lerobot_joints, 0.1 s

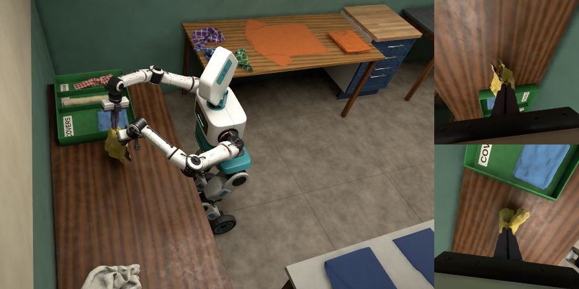R joints 110 11 -85 48 100 -98 -62, 604 -79 245, 14 14 -98, -97 -19 -17, 2. L joints 107 27 -81 75 105 -80 -30, 579 49 246, 25 -43 -87, 96 20 18, 2. Torso joints 260. Base. Camera 690 1252 1606, -32 -59 -74, -93 34 12
{"right_j1.pos": 110.5, "right_j2.pos": 10.7, "right_j3.pos": -85.1, "right_j4.pos": 48.0, "right_j5.pos": 100.4, "right_j6.pos": -98.3, "right_j7.pos": -61.7, "right_grip.pos": 2, "left_j1.pos": 106.5, "left_j2.pos": 27.3, "left_j3.pos": -81.4, "left_j4.pos": 75.3, "left_j5.pos": 105.4, "left_j6.pos": -79.8, "left_j7.pos": -29.9, "left_grip.pos": 2, "t1.pos": 259.9, "forward.pos": 0.0, "left.pos": 0.0, "turn_left.pos": 0.0}

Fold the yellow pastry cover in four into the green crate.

{"right_j1.pos": 110.5, "right_j2.pos": 10.7, "right_j3.pos": -85.1, "right_j4.pos": 47.9, "right_j5.pos": 100.4, "right_j6.pos": -98.4, "right_j7.pos": -61.8, "right_grip.pos": 0, "left_j1.pos": 106.7, "left_j2.pos": 27.0, "left_j3.pos": -81.4, "left_j4.pos": 74.6, "left_j5.pos": 105.6, "left_j6.pos": -80.5, "left_j7.pos": -30.1, "left_grip.pos": 19, "t1.pos": 259.9, "forward.pos": 0.0, "left.pos": 0.0, "turn_left.pos": 0.0}
